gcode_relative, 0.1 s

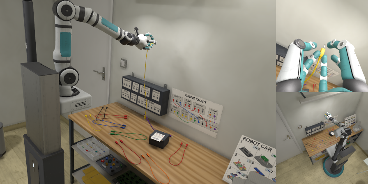R 677 -67 1474, 98 2 -18, -4 -95 -32, 40, tips 0 -36 146, 35 -11 147, 21 30 146, 1 11 144, -7 -11 146. Base. Camera -531 -1158 1688, 67 66 -34, 72 -69 9

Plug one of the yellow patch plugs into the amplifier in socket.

G91 G1 X-1.9 Y12.9 Z-17.9 A1.1 B1.7 C0.8 S24.6
